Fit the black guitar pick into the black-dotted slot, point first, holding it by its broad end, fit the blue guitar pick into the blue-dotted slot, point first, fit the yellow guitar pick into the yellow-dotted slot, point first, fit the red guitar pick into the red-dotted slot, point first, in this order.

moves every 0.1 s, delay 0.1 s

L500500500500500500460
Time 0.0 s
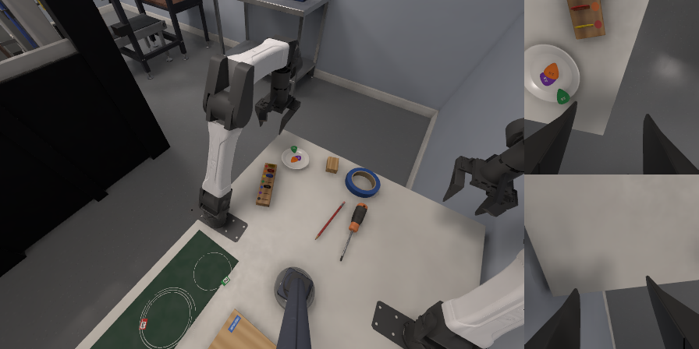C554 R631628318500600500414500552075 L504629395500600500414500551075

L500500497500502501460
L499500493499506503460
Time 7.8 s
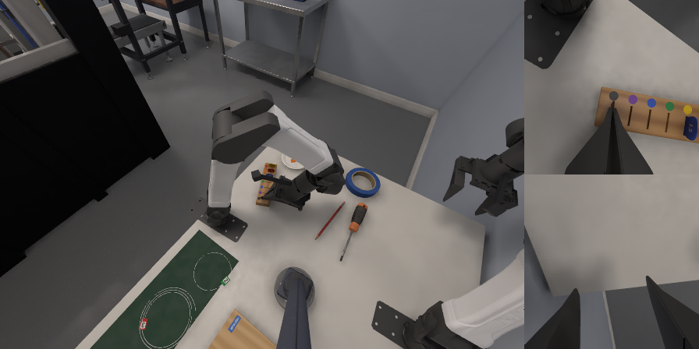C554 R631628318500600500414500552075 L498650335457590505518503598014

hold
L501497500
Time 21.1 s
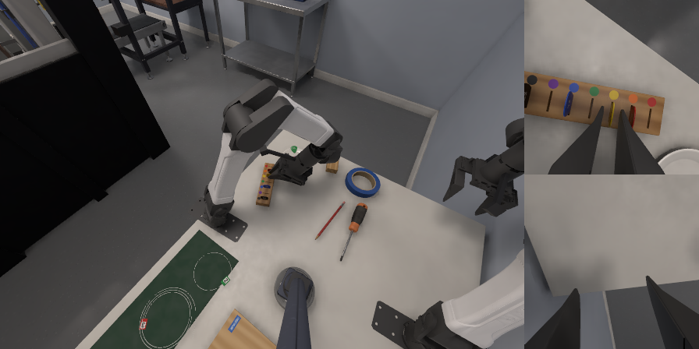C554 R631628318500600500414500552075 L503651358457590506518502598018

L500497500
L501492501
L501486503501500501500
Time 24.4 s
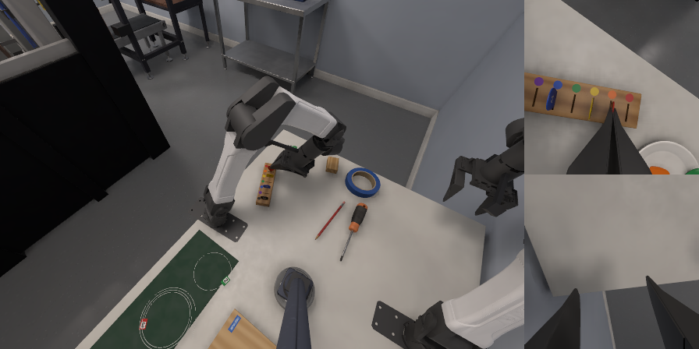C554 R631628318500600500414500552075 L504646364454588507518501598000

L502495515499500498500
L503502516
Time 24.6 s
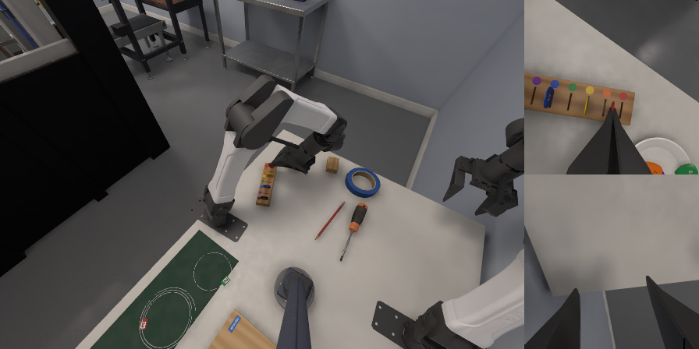C554 R631628318500600500414500552075 L504644367455589507518502598000

L502506510500500499500
L500507504
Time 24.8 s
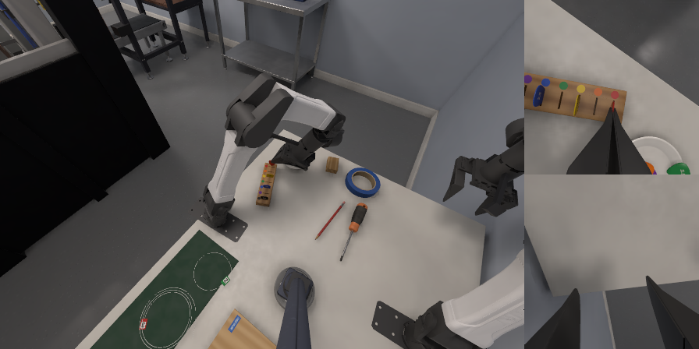C554 R631628318500600500414500552075 L505645369456589507518502598000

L499505501
hold
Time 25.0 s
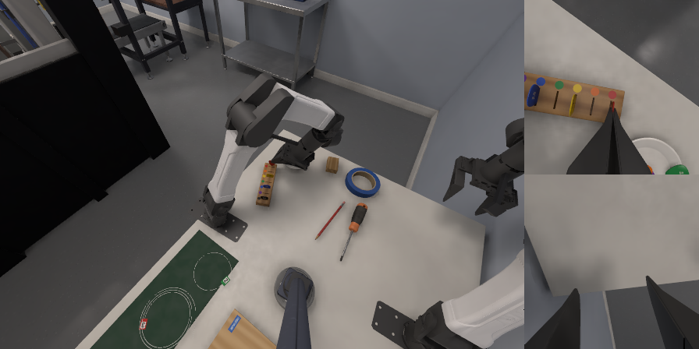C554 R631628318500600500414500552075 L505646370456590507518502598000

hold
hold
L500505500
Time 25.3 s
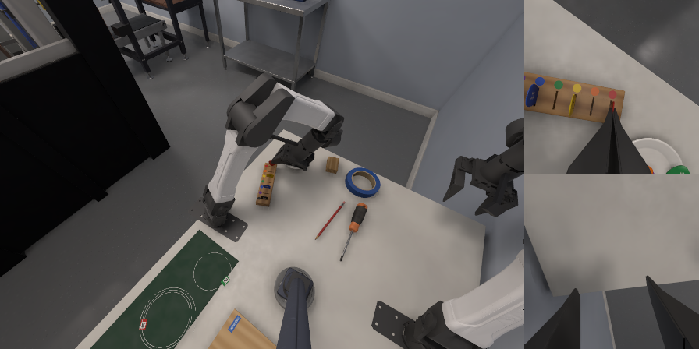C554 R631628318500600500414500552075 L505646370456590507518501598000

L500508500499500500500
L500507500
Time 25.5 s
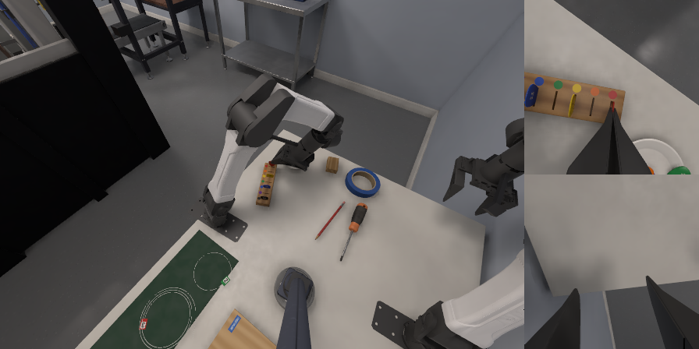C554 R631628318500600500414500552075 L505647370456590507518502598000

L500503500
hold
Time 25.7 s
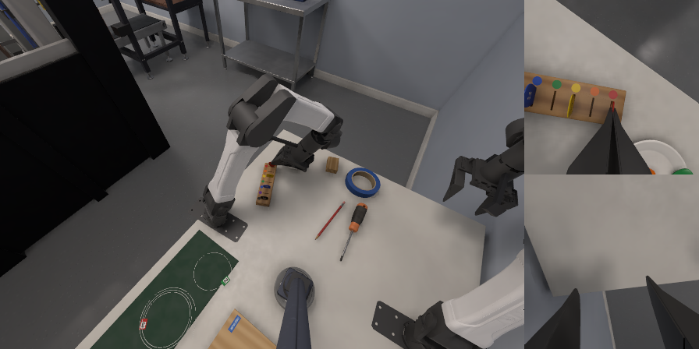C554 R631628318500600500414500552075 L505648370456590506518502598000

hold
L500504500
L500507500
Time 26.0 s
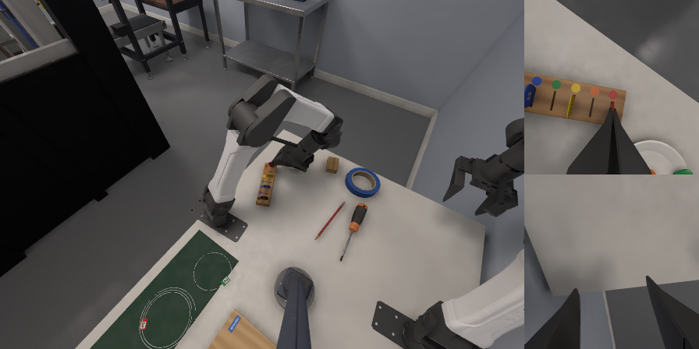C554 R631628318500600500414500552075 L505648370456590506518502598000

L500507500
L500506500
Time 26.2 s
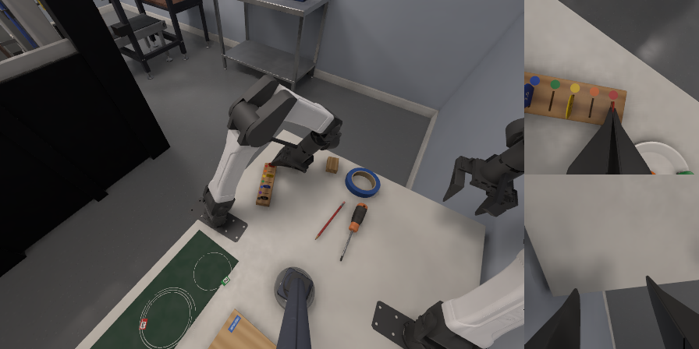C554 R631628318500600500414500552075 L504650370456590506518502598000

hold
hold
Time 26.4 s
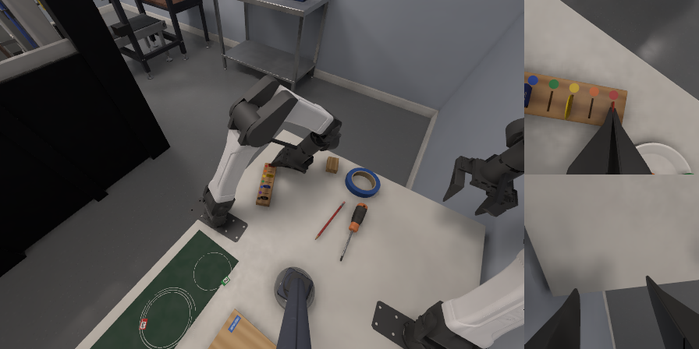C554 R631628318500600500414500552075 L504651370456590506518502598000

hold
L500501500500501499520
hold
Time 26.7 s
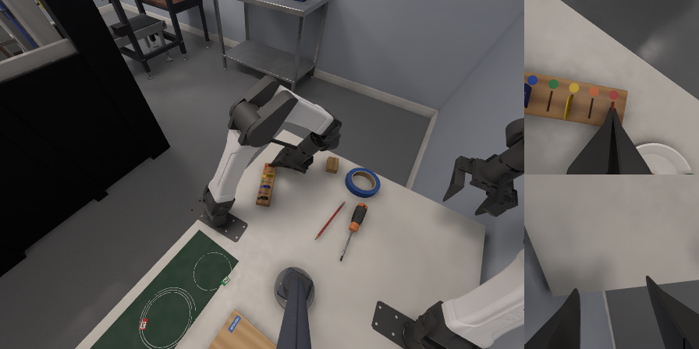C554 R631628318500600500414500552075 L504651370456590506518502598000

hold
hold
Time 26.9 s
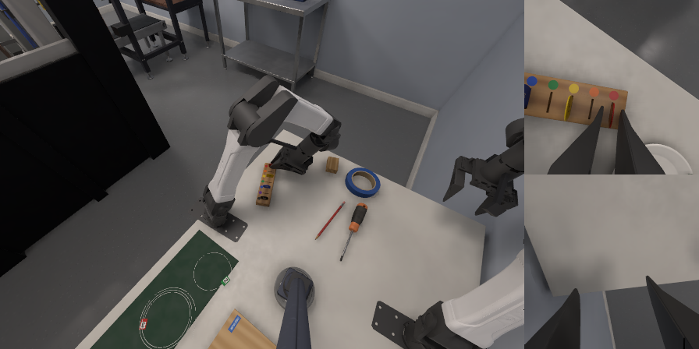C554 R631628318500600500414500552075 L504651370457590507519502598020

L501496500500500500500
L500489500
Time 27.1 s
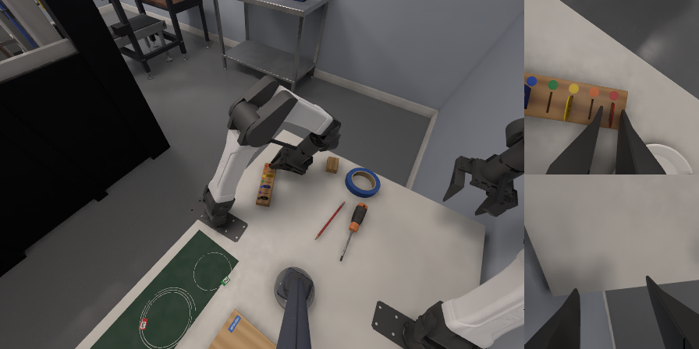C554 R631628318500600500414500552075 L504651370457590507519502598020

L500479500500499500500
L500470500
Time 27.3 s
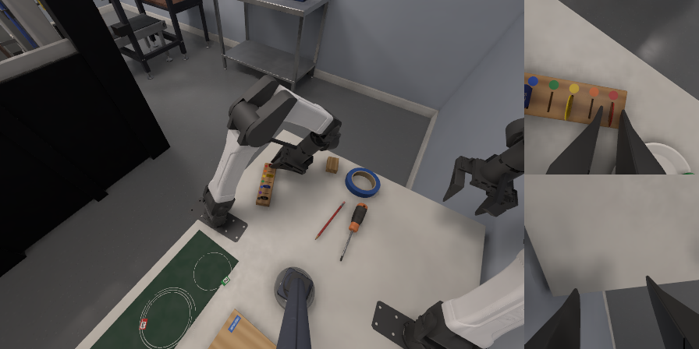C554 R631628318500600500414500552075 L504649370456590507519502598020

L499467500
L499469500
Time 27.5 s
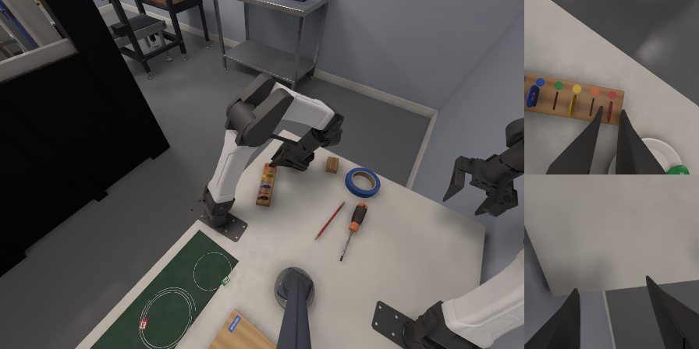C554 R631628318500600500414500552075 L504644370457590506518502598020

L499475500
L499482500
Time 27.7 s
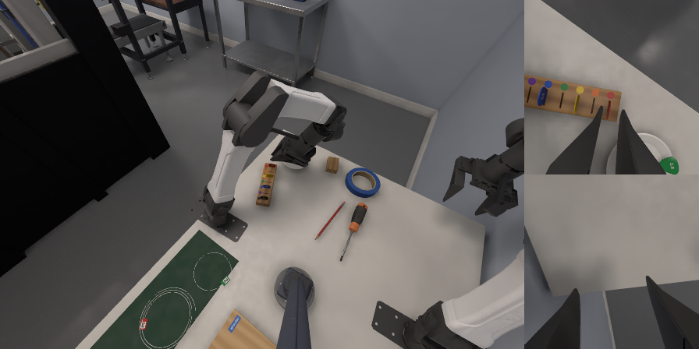C554 R631628318500600500414500552075 L504638370456590506518502598020

L499489500501500500500
hold
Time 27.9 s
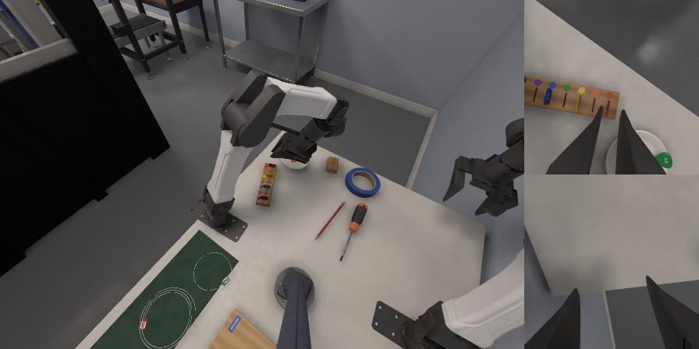C554 R631628318500600500414500552075 L504634370456590506518502598020

hold
hold
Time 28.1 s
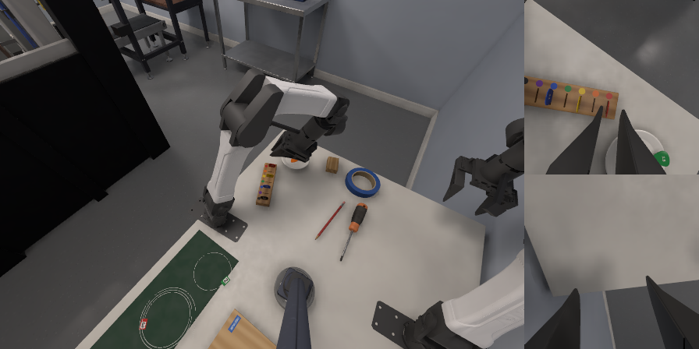C554 R631628318500600500414500552075 L504633370456590507518501598020

hold
hold
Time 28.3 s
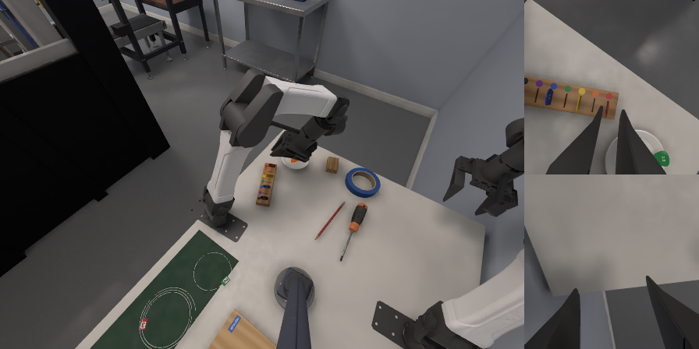C554 R631628318500600500414500552075 L504633370456590507518501598020

hold
hold
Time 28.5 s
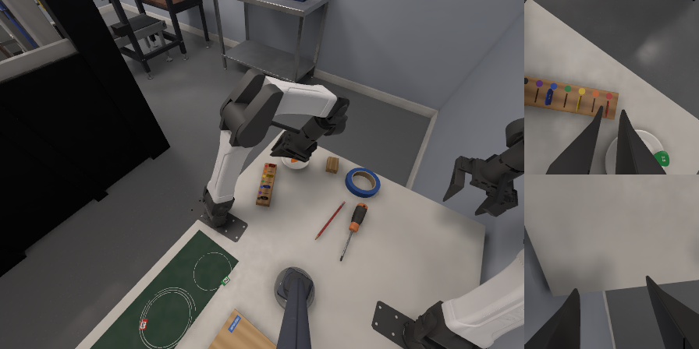C554 R631628318500600500414500552075 L504633370456590507518501598020

hold
hold
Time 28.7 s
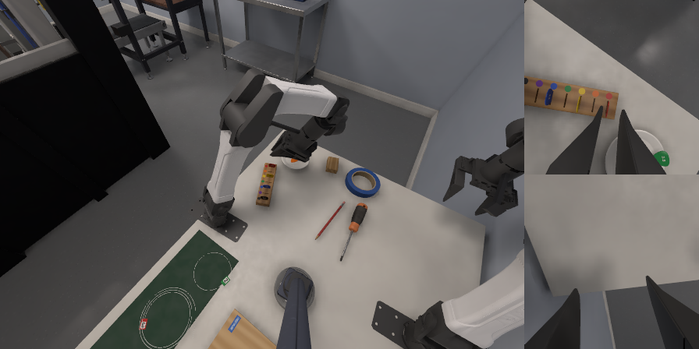C554 R631628318500600500414500552075 L504633370456590507518501598020

hold
hold
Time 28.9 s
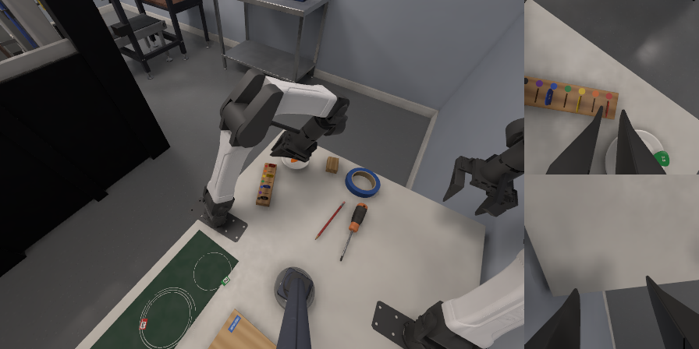C554 R631628318500600500414500552075 L504633370456590507518501598020

done
